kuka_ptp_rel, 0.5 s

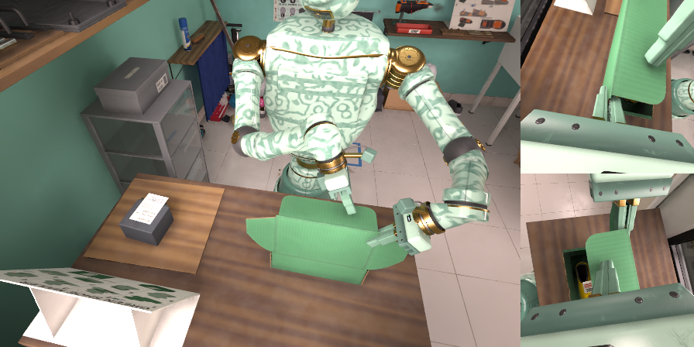R joints 67 -6 -45 85 86 -116 7, 523 114 265, 23 47 -85, 96 1 26, 0. L joints 67 35 -43 75 127 -106 -27, 575 175 222, 2 -65 -76, -100 -1 -2, 3. Torso joints 325. Base. Camera 1018 1 838, -70 -16 -70, -21 98 -1

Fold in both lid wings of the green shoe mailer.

R: PTP_REL {A1 -2.51, A2 1.36, A3 1.15, A4 1.16, A5 -1.17, A6 0.25, A7 -2.14}
L: PTP_REL {A1 -0.03, A2 -0.12, A3 -0.04, A4 -0.09, A5 -0.13, A6 0.05, A7 -0.03}
L: GRIP(0.5)
